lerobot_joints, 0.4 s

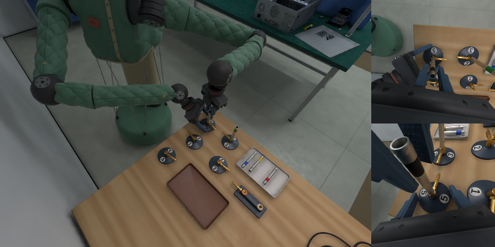R joints 77 -19 -101 92 42 -46 50, 432 594 17, 14 73 -67, 98 -19 0, 78. L joints -43 69 51 131 82 -105 159, 432 596 116, -1 0 -100, 71 70 -1, 24. Torso joints 598. Camera 946 575 735, -56 -10 -82, -20 98 2
{"right_j1.pos": 76.9, "right_j2.pos": -18.7, "right_j3.pos": -101.4, "right_j4.pos": 92.1, "right_j5.pos": 42.0, "right_j6.pos": -46.2, "right_j7.pos": 49.9, "right_grip.pos": 71, "left_j1.pos": -42.6, "left_j2.pos": 68.5, "left_j3.pos": 51.1, "left_j4.pos": 131.4, "left_j5.pos": 82.0, "left_j6.pos": -105.1, "left_j7.pos": 159.1, "left_grip.pos": 22, "t1.pos": 598.0}

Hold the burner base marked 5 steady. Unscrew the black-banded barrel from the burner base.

{"right_j1.pos": 76.9, "right_j2.pos": -18.8, "right_j3.pos": -101.4, "right_j4.pos": 92.1, "right_j5.pos": 42.1, "right_j6.pos": -46.3, "right_j7.pos": 49.9, "right_grip.pos": 63, "left_j1.pos": -42.3, "left_j2.pos": 67.4, "left_j3.pos": 51.4, "left_j4.pos": 131.5, "left_j5.pos": 82.2, "left_j6.pos": -104.3, "left_j7.pos": 158.4, "left_grip.pos": 23, "t1.pos": 597.9}
